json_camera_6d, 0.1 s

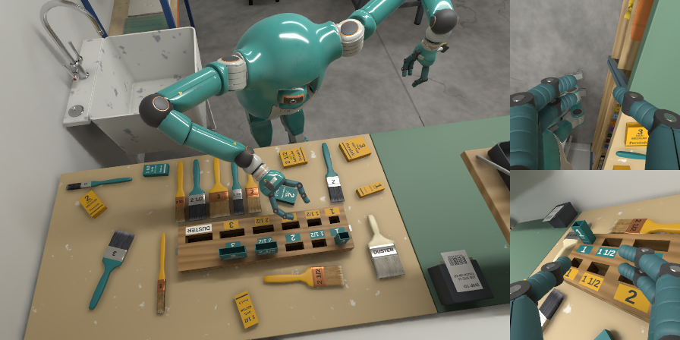R 136 120 926, 72 69 -2, -69 72 11, 54, tips 0 -36 146, 12 34 147, -12 35 147. L 601 -354 1105, 5 47 88, 22 86 -47, 41, tips 0 29 146, 12 -29 147, -12 -29 147. Base. Camera 1010, -5 -47 -88
{"right": {"position": [0.136, 0.120, 0.926], "rotation": [-0.091, 0.064, -0.994, -0.686, 0.720, 0.109], "gripper": 0.054, "thumb": [0.000, -0.036, 0.146], "index": [0.012, 0.034, 0.147], "middle": [-0.012, 0.035, 0.147]}, "left": {"position": [0.601, -0.354, 1.105], "rotation": [0.974, -0.220, 0.059, 0.222, 0.857, -0.466], "gripper": 0.041, "thumb": [0.000, 0.029, 0.146], "index": [0.012, -0.029, 0.147], "middle": [-0.012, -0.029, 0.147]}, "base": [0.000, 0.000, 0.000]}

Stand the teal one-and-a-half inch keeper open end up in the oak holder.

{"right": {"position": [0.096, 0.113, 0.935], "rotation": [-0.038, 0.212, -0.976, -0.612, 0.767, 0.191], "gripper": 0.054, "thumb": [0.000, -0.037, 0.146], "index": [0.012, 0.035, 0.147], "middle": [-0.012, 0.035, 0.147]}, "left": {"position": [0.601, -0.354, 1.105], "rotation": [0.974, -0.220, 0.058, 0.222, 0.857, -0.465], "gripper": 0.042, "thumb": [0.000, 0.029, 0.146], "index": [0.012, -0.029, 0.146], "middle": [-0.012, -0.029, 0.146]}, "base": [0.000, 0.000, 0.000]}
